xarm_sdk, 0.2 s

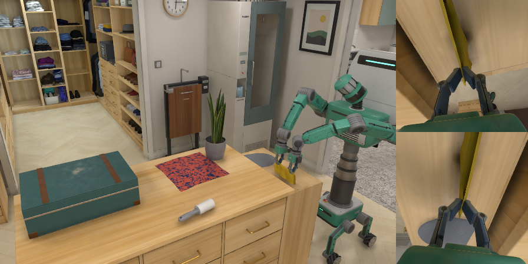R 595 -130 419, 7 0 -100, 99 -9 7, 3. L 607 9 423, 6 0 -100, -99 9 -7, 3. Base. Camera 1990 1222 1465, -45 -80 -40, -87 49 0
right.set_servo_cartesian([594.6, -129.6, 418.8, 175.9, -0.4, 85.0])
right.set_gripper_position(22)
left.set_servo_cartesian([606.5, 9.3, 422.7, -176.3, 0.1, -95.2])
left.set_gripper_position(19)
base.move(0.0, 0.0, 0.0)

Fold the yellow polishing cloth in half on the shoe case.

right.set_servo_cartesian([601.7, -129.8, 425.1, 175.2, -0.3, 85.0])
right.set_gripper_position(0)
left.set_servo_cartesian([613.8, 8.9, 429.0, -175.3, -0.2, -94.9])
left.set_gripper_position(0)
base.move(-0.1, 0.2, 0.0)
